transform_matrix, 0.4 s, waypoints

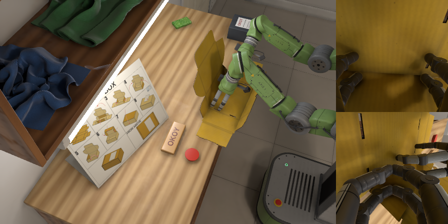R 577 -92 907, 18 79 -59, 0 60 80, 0, tips 19 -4 145, 18 5 146, -18 5 145, -18 -4 145. L 596 42 880, 21 -3 -98, 4 100 -2, 98, tips 18 56 147, 18 -57 146, -18 -56 147, -18 56 147. Base. Camera 472 967 1999, 22 -55 -81, -92 -38 0
right matrix: -0.985 -0.003 0.175 0.577 0.139 0.597 0.790 -0.092 -0.107 0.802 -0.587 0.907; gripper: 0.000; thumb: 0.019 -0.004 0.145; index: 0.018 0.005 0.146; middle: -0.018 0.005 0.145; ring: -0.018 -0.004 0.145
left matrix: -0.978 0.037 0.207 0.596 0.032 0.999 -0.026 0.042 -0.208 -0.018 -0.978 0.880; gripper: 0.098; thumb: 0.018 0.056 0.147; index: 0.018 -0.057 0.146; middle: -0.018 -0.056 0.147; ring: -0.018 0.056 0.147
base: 0.000 0.000 0.000

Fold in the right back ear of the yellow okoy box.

right matrix: -0.983 -0.002 0.186 0.594 0.145 0.614 0.775 -0.061 -0.116 0.789 -0.604 0.893; thumb: 0.019 0.009 0.137; index: 0.018 -0.017 0.132; middle: -0.018 -0.014 0.133; ring: -0.018 0.015 0.133
left matrix: -0.978 0.020 0.206 0.596 0.020 1.000 -0.004 0.044 -0.206 0.000 -0.979 0.868; gripper: 0.083; thumb: 0.019 0.056 0.146; index: 0.018 -0.053 0.148; middle: -0.018 -0.055 0.147; ring: -0.018 0.055 0.146
